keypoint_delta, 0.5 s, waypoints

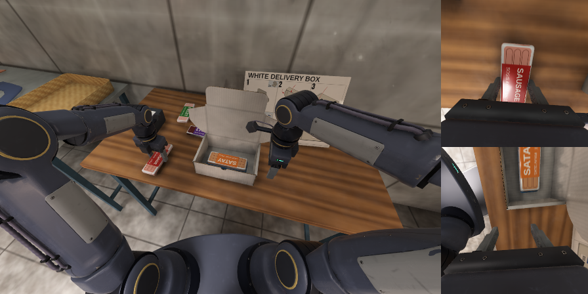R 165 438 291, 0 100 2, 25 -2 97, 71. L -264 551 406, 0 100 0, 96 0 -29, 58. Base. Head -3 50. Camera 579, 0 77 64, 100 0 0

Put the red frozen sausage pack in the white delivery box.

R534417563517503562499491492 L541412497473500474525499524 B500500500 E499500
